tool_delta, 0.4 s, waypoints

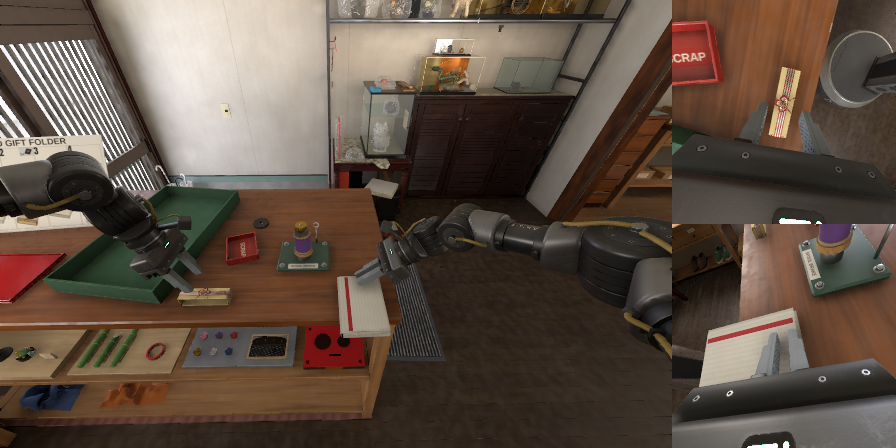R 65 518 437, -79 61 -8, -5 7 100, 13. L -340 472 395, 34 94 1, 1 0 -100, 45. Base. Camera 555, 0 62 79, 100 0 0

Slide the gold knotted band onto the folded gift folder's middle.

R499500501500500500500 L502501529500500500500 B500500500
